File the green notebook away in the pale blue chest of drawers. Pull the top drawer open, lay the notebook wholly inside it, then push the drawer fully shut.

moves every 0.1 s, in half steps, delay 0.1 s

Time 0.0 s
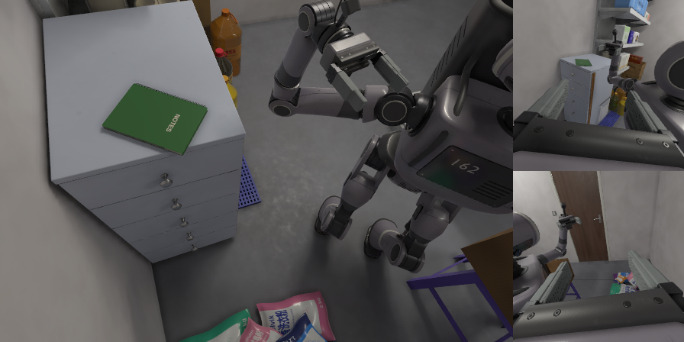C562 R565597343551507414414498449094e534665399 L647596274417507555556506583094e725656254

hold
R497502498497498489500
R493504493494494475500
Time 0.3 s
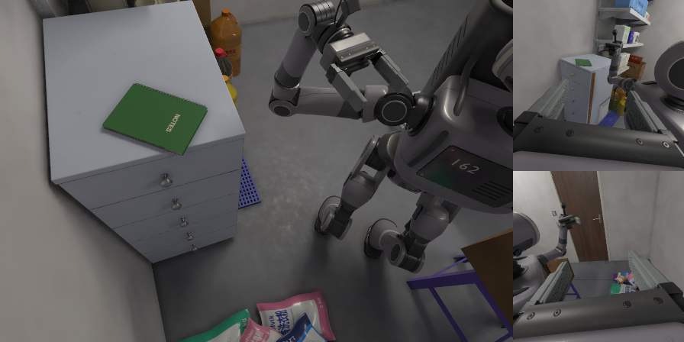C562 R565597343551506414414498449094e534665399 L647596274417507555556506583094e725656254

R482506487491490454500
R473510483488486436496
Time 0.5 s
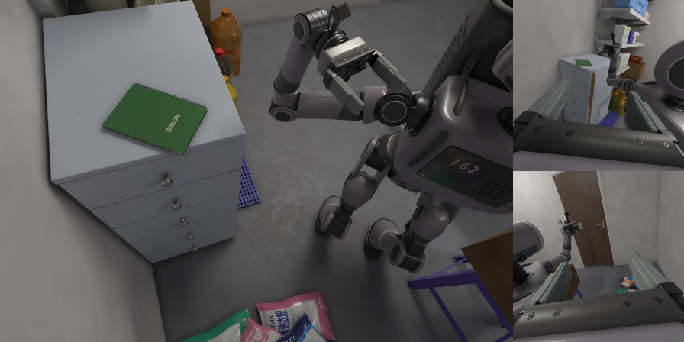C562 R564597342553497415416507447094e535669397 L647596274417507555556506583094e725656254

R465516480489486424500
R462518478494488420500
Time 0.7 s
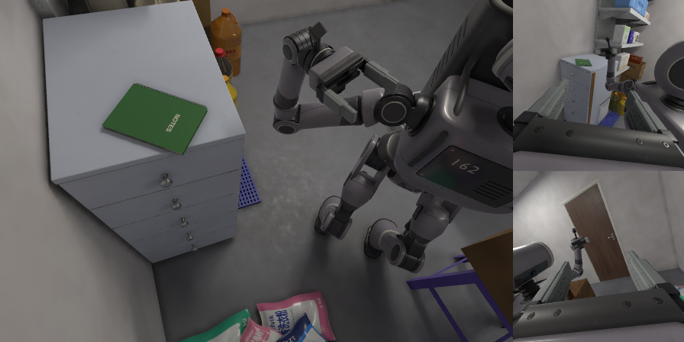C562 R560599340555479419423526441090e539679393 L647596274417507555556506583094e725656254

R459520479496488420500
R454522478498486421496
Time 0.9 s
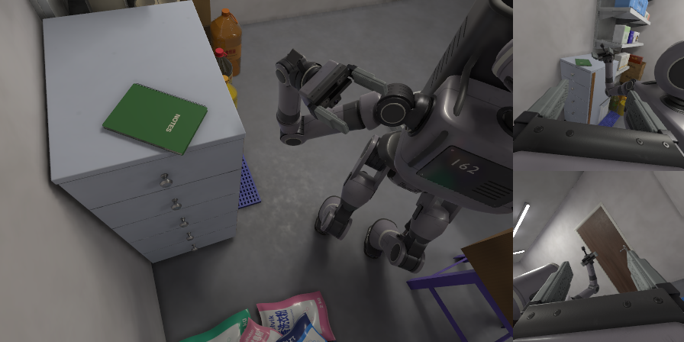C562 R556601338549461422437546437090e545690389 L647596274417507555556506583094e725656254

R452524479495486421500
R449526480494486423500
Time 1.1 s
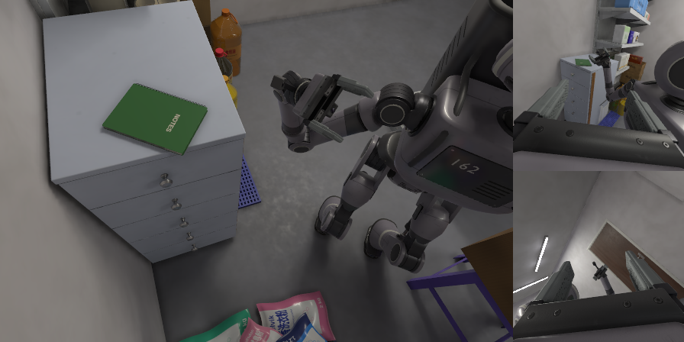C562 R551603335540447425457561433086e553698388 L647596274417507555556506583094e725656254

R448528481492484422500
R445530482490482423496
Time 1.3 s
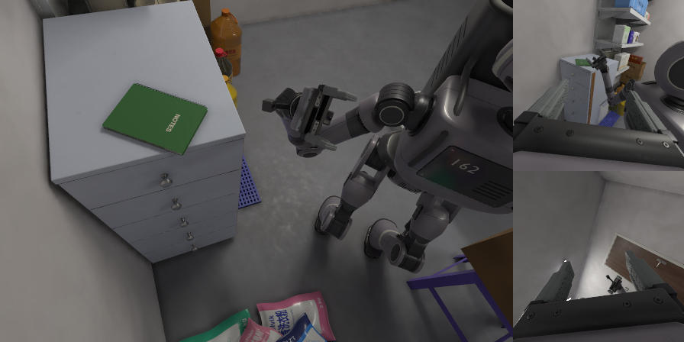C562 R545606333526435429480569430086e561704387 L647596274417507555556506583094e725656254

R444534484487482423500
R444536484484482424500
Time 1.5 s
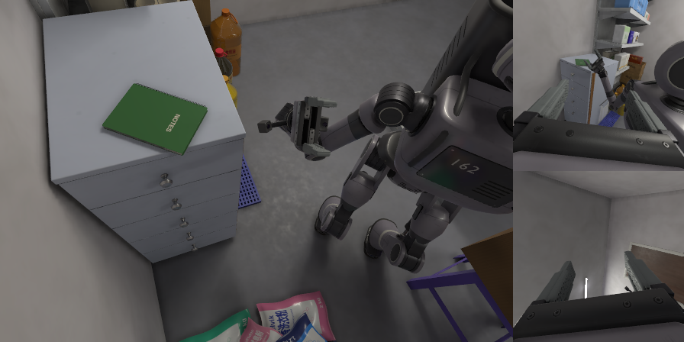C562 R539610331511426433506567426082e568709387 L647596274417507555556506583094e725656254

R441536484479482425500
R440538486476482426496
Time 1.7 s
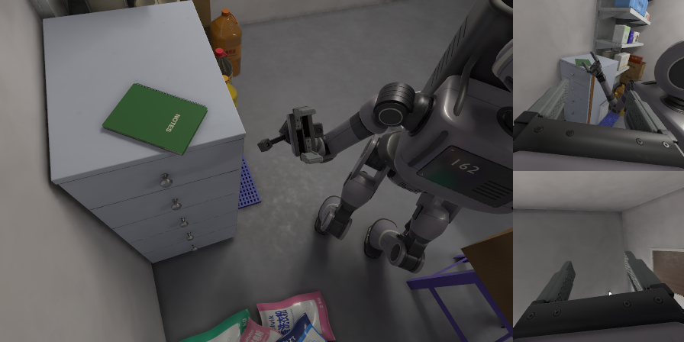C562 R533614330493421439529557423082e575712387 L647596274417507555556506583094e725656254

R438542487475482427500
R435548487473482426500
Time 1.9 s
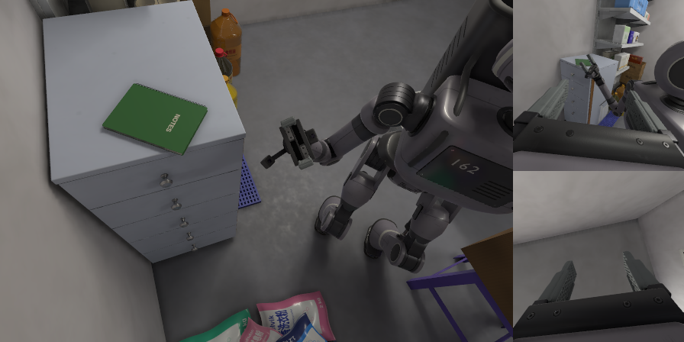C562 R526618328475420446548539421078e581714386 L647596274417507555556506583094e725656254

R432552488470484427500
R431554490468488428495
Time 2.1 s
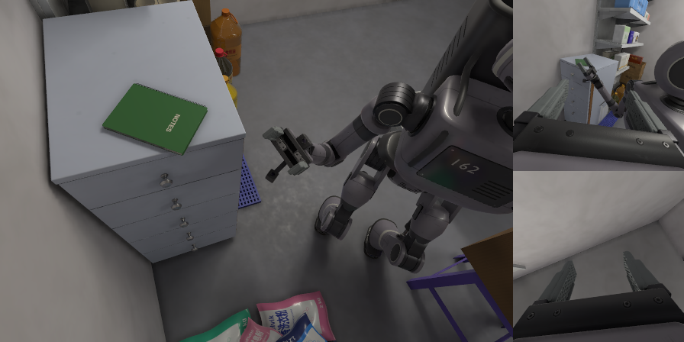C562 R519624327457424452561515422078e584715386 L647596274417507555556506583094e725656254

R430558491464490430500
R430562491461492431500e516504444
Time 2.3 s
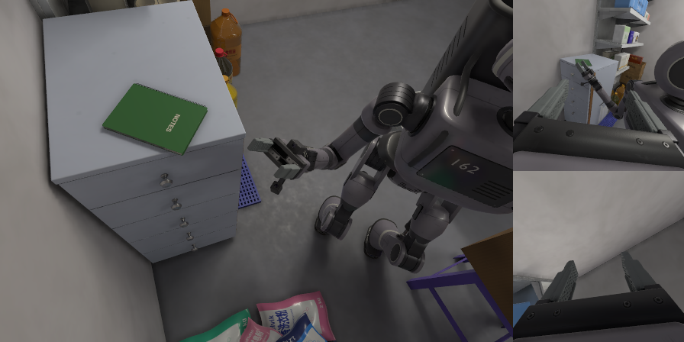C562 R512630326439432459565488425073e586716383 L647596274417507555556506583094e725656254

R429564493458496431500e516498430
R428566495456502432495e517492414
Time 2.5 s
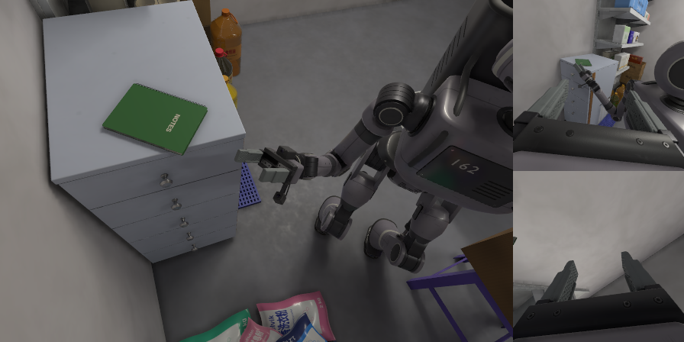C562 R504637325424444467560460430073e588717377 L647596274417507555556506583094e725656254

R428570497454506433500e520482397
R430572498453510435500e518472386
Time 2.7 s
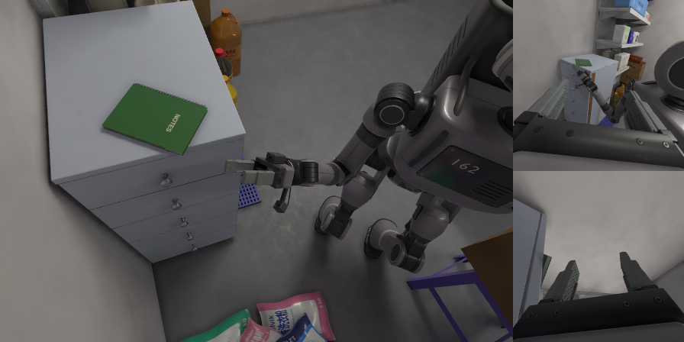C562 R496644324412460477546435439068e590716368 L647596274417507555556506583094e725656254

R429574500455516436500
R427578504457522437495
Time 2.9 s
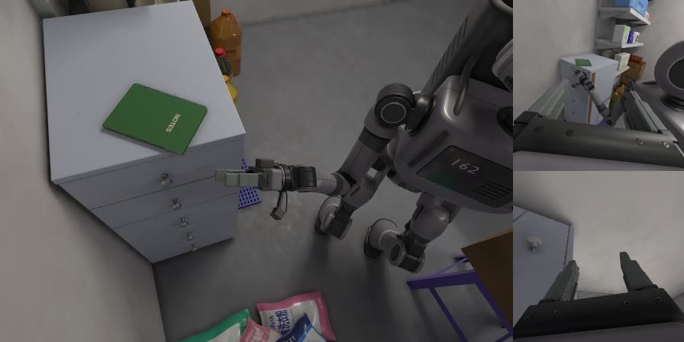C562 R488652324403479486526417451068e592713356 L647596274417507555556506583094e725656254

R429582505460528437500
R430582506464534437500e466414400
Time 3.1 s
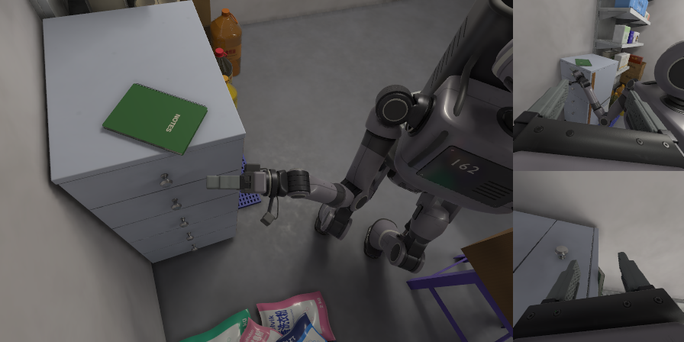C562 R480661325400500496501406465063e592707342 L647596274417507555556506583094e725656254

R445568505474532448500
R464546508485524464500
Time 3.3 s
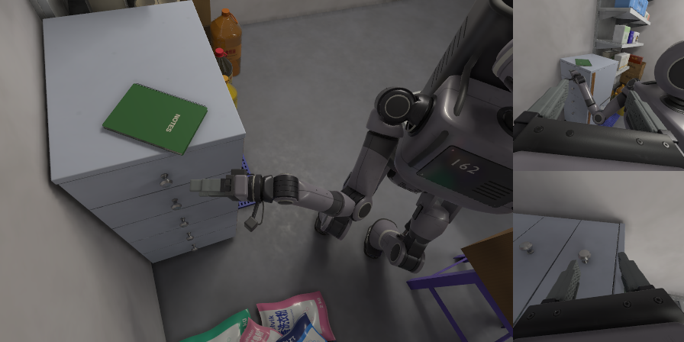C562 R473669325403523507476405478063e589698331 L647596274417507555556506583094e725656254

R481524507493514481500
R492508505498506492500
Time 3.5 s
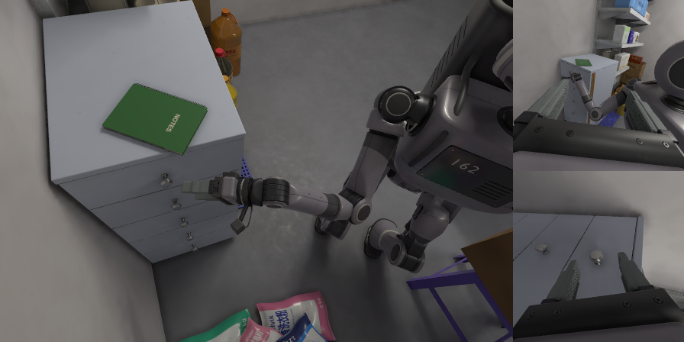C562 R470674325407534513464408485063e585692326 L647596274417507555556506583094e725656254

hold
hold
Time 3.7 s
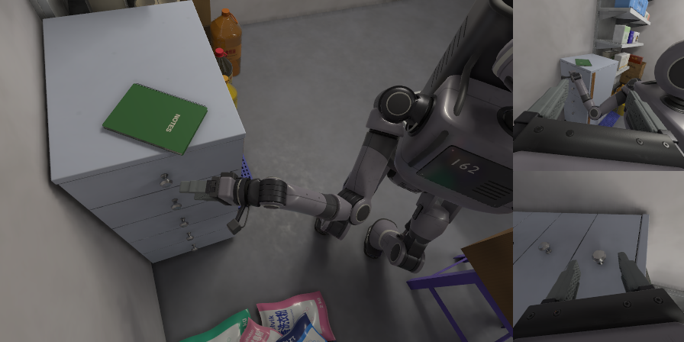C562 R470674326408536514462409486063e583690326 L647596274417507555556506583094e725656254

hold
R487504506
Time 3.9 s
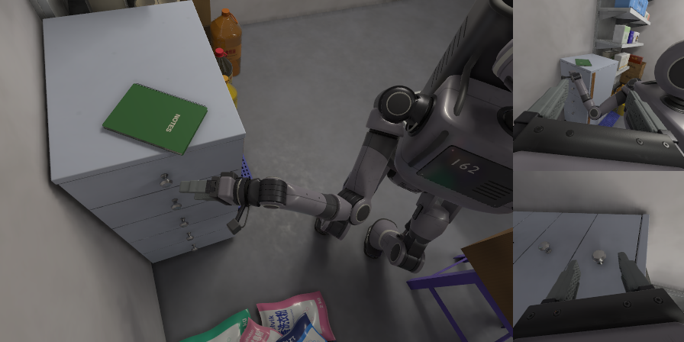C562 R470674326408536514462409486063e583690325 L647596274417507555556506583094e725656254

R469512511500500500497
R454518516
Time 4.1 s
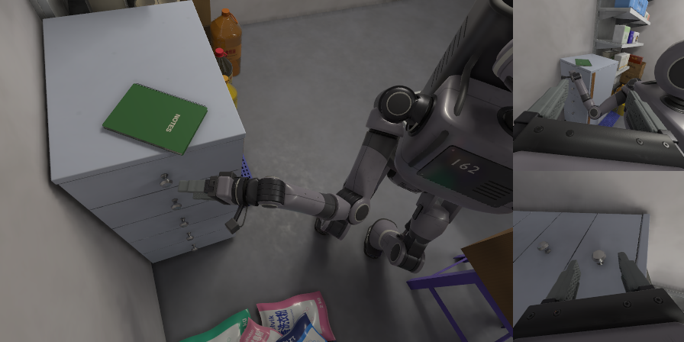C562 R468675326408536514462409486063e583690326 L647596274417507555556506583094e725656254

R448520519
R444520521
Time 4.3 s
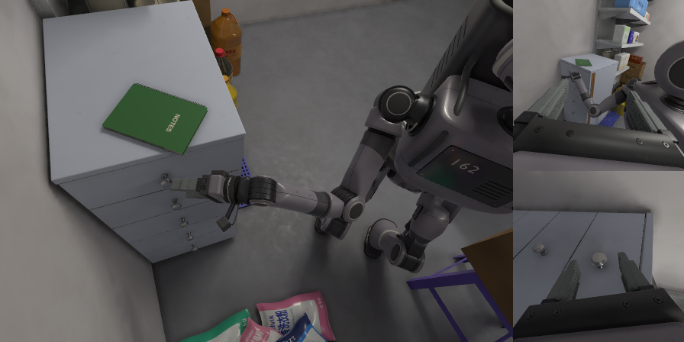C562 R463677328408536514462409486060e579690327 L647596274417507555556506583094e725656254

R444522521502500501490
R452520517
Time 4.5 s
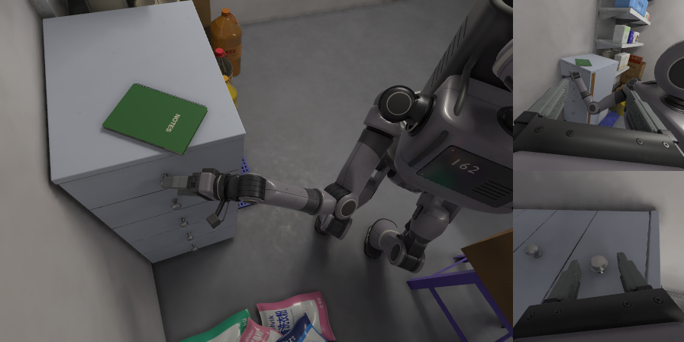C562 R456679331408536514462409486050e574689329 L647596274417507555556506583094e725656254

R461516513500500500460
R476508508499500502460
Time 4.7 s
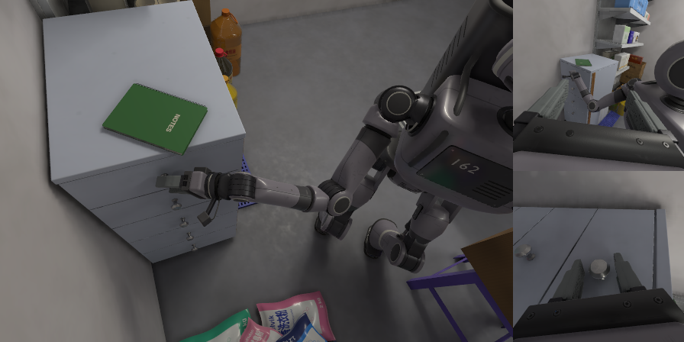C562 R452681333408536515462409486036e570689331 L647596274417507555556506583094e725656254

R487504506499500502490
R492504497499496502490
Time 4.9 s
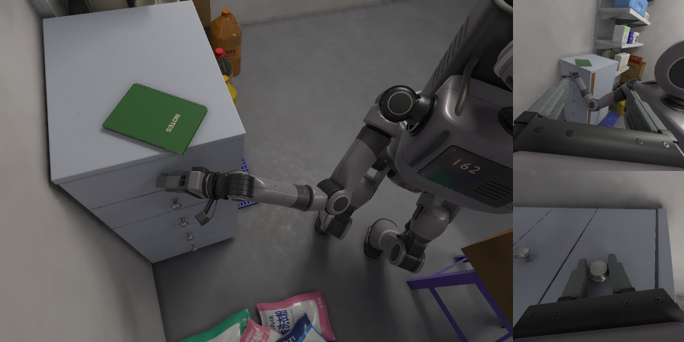C562 R451682333408536514462409486033e569688332 L647596274417507555556506583094e725656254

R498504485499492502490
R508504460499492502500
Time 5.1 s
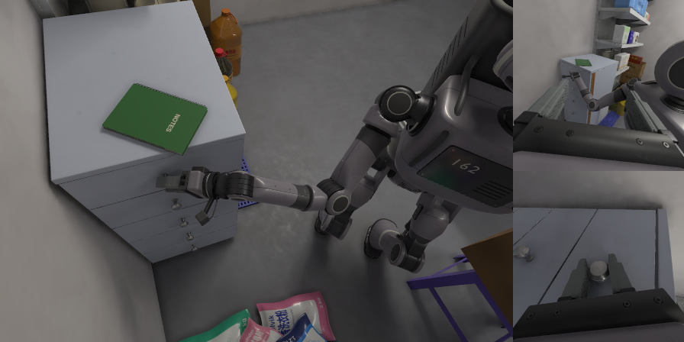C562 R451682333408536514462409486033e569688332 L647596275417507555556506583094e725656254

R522504431
R536504398
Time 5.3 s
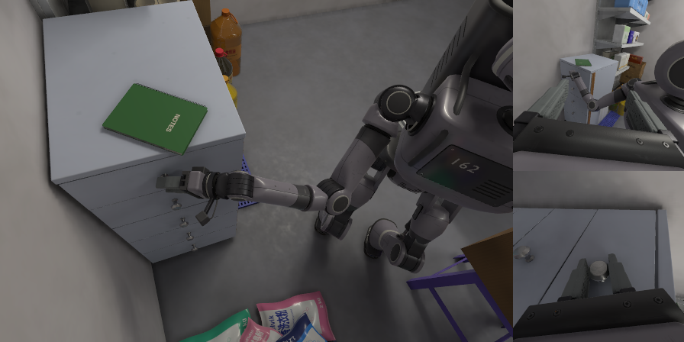C562 R452682332408536514462409486033e569688331 L646595275417507555556506583094e725656254

R546502378
R546502378
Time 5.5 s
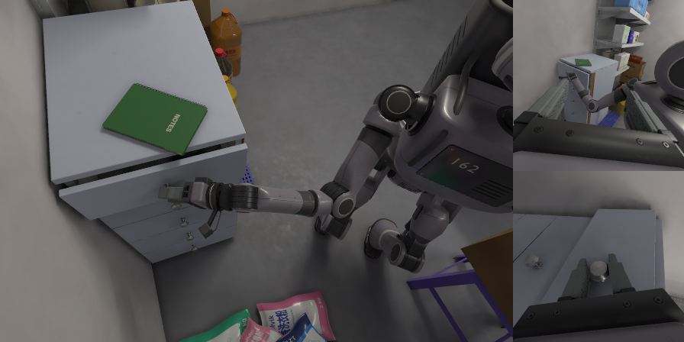C562 R455682322408536514462409486033e572687329 L646595275417507555556506583094e725656254

R546502385
R549502384
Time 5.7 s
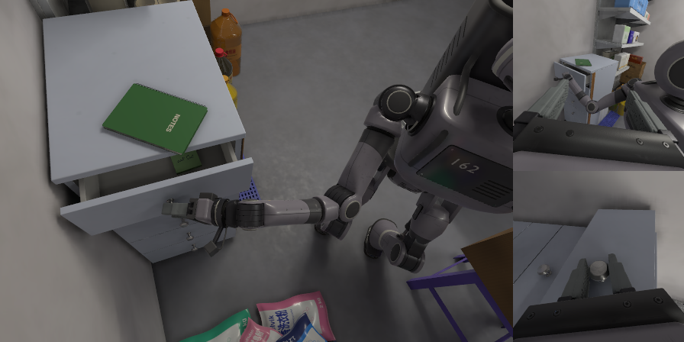C562 R459682312408536514462409486033e575685326 L646595275417507555556506583094e725656254

R551502381
R553502382497494501500
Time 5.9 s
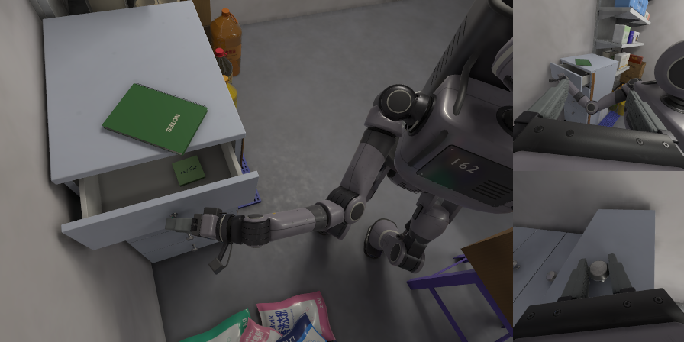C562 R462682303408536514462409486033e576683323 L646595275417507555556506583094e725656254

R555500383
R554500388
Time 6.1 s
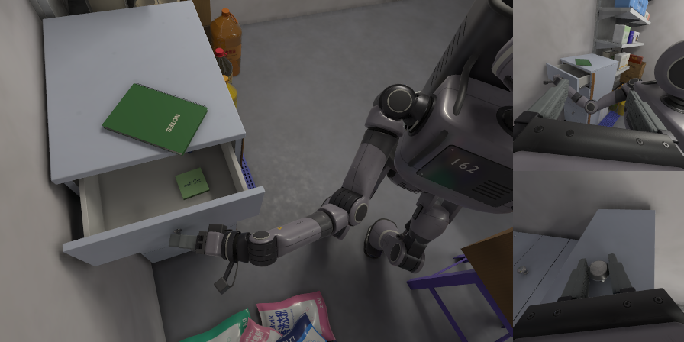C562 R466682293408536514462409486033e577681321 L646595275417507555556506583094e725656254

R552500395
R547500414499494502500
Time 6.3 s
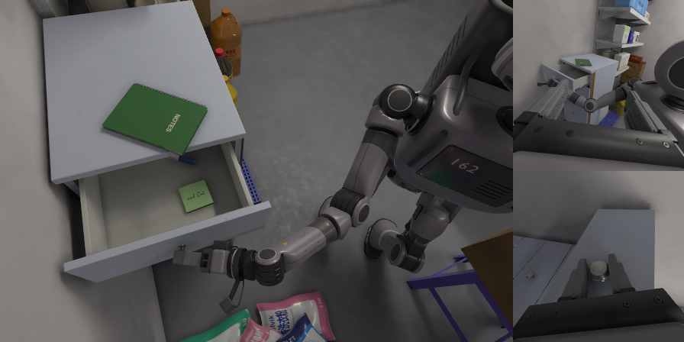C562 R469682283408537514462409486033e576677320 L646595275417507555556506583094e725656254

R541500431499494502524
R534500450
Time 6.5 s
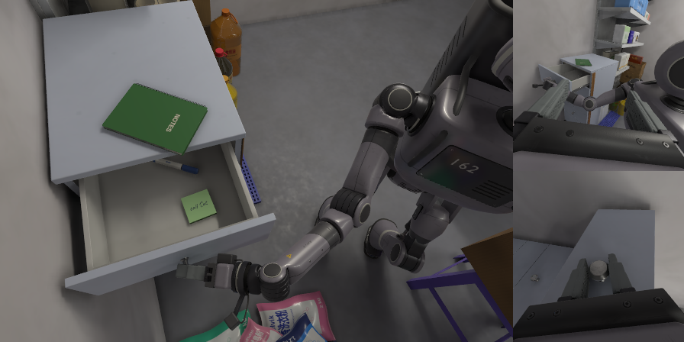C562 R472682277408537514462409486033e575674318 L646595275417507555556506583094e725656254

R528500463
hold
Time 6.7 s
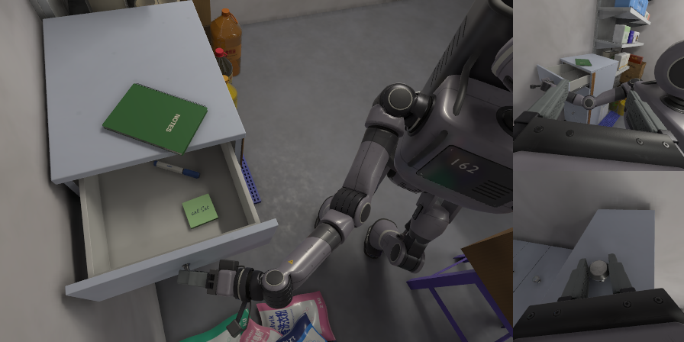C562 R472682275408537513462409486033e574672318 L646595275417507555556506583094e725656254

R522500476
hold
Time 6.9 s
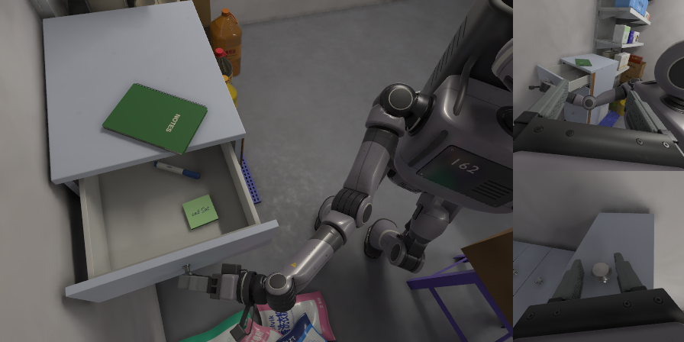C562 R475682272408537512462409485057e575672317 L647596274417507555556506583094e725656254

hold
hold
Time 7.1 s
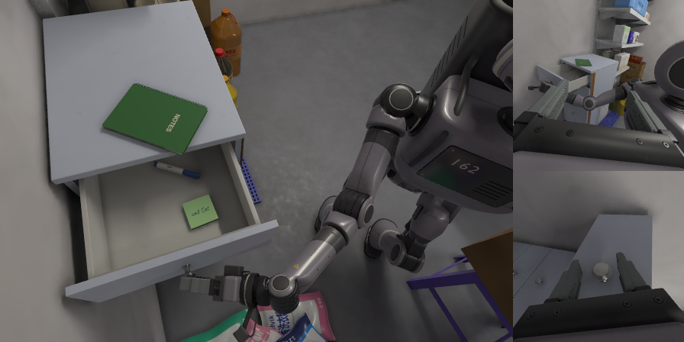C562 R475682272408536511462409485057e576672317 L646596274417507555556506583094e725656254

hold
hold
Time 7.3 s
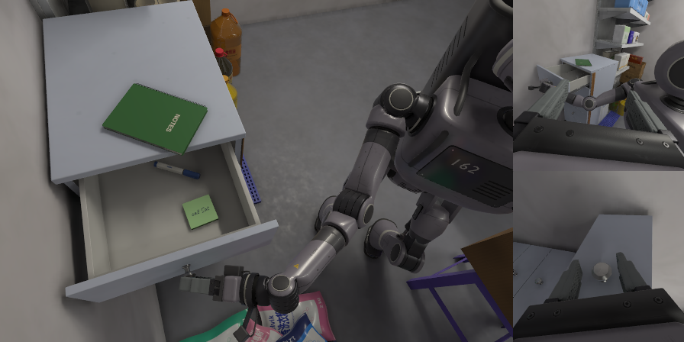C562 R475682271407536511462408485057e576672317 L647596274417507555556506583094e725656254

R506498499
R529488492
R549472486
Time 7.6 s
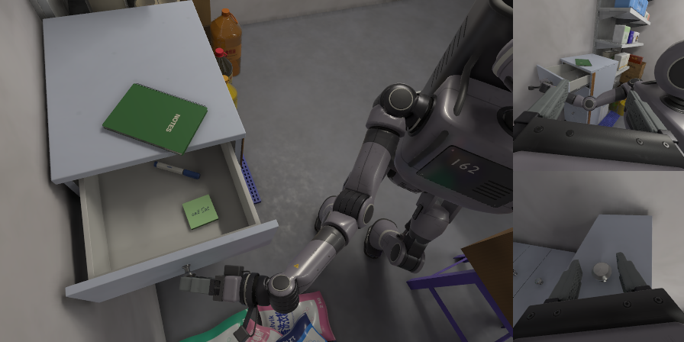C562 R476682271407536511462408485057e576672317 L647596274417507555556506583094e725656254

R547442489499500497500
R529412499497498493497
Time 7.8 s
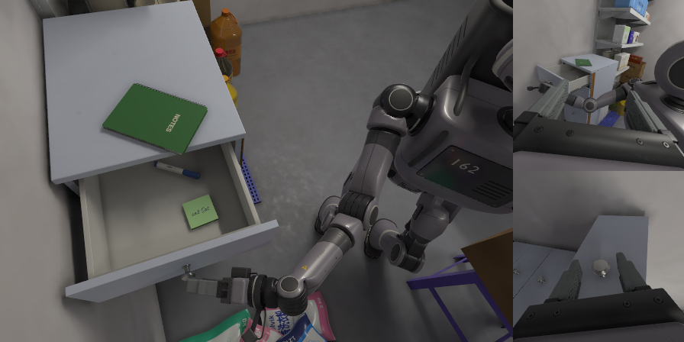C562 R481679270407536511463408485057e580673316 L647596274417507555556506583094e725656254

R512394507495496492500
R501392510497496493500
